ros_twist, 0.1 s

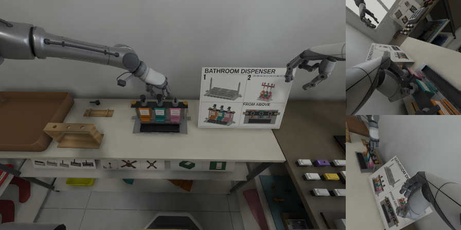R 548 -416 327, 0 0 -100, 82 57 0, 36, tips 14 24 134, 26 77 136, 7 77 135, -11 43 71. L 637 73 167, 20 -3 -98, 13 99 -1, 16, tips 16 -33 134, 26 -64 135, 7 -65 135, -11 -47 60. Base. Head 1 51. Camera 130 0 652, 63 1 -78, 2 -100 0

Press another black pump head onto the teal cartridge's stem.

right_twist: {linear: {x: 0.000, y: 0.000, z: 0.000}, angular: {x: 0.00, y: 0.00, z: 0.00}}
right_gripper: {position: 0.037}
right_thumb: {thumb_x: 0.000, thumb_y: 0.000, thumb_z: 0.000}
right_index: {index_x: 0.000, index_y: 0.000, index_z: 0.000}
right_middle: {middle_x: 0.000, middle_y: 0.000, middle_z: 0.000}
right_ring: {ring_x: 0.000, ring_y: 0.000, ring_z: 0.000}
left_twist: {linear: {x: -0.001, y: -0.005, z: -0.024}, angular: {x: 0.00, y: 0.00, z: 0.00}}
left_gripper: {position: 0.000}
left_thumb: {thumb_x: 0.000, thumb_y: 0.000, thumb_z: 0.000}
left_index: {index_x: 0.000, index_y: 0.000, index_z: 0.000}
left_middle: {middle_x: 0.000, middle_y: 0.000, middle_z: 0.000}
left_ring: {ring_x: 0.000, ring_y: 0.000, ring_z: 0.000}
cmd_vel: {linear: {x: 0.000, y: 0.000}, angular: {z: 0.00}}
head: {pan: 0.00, tilt: 0.00}
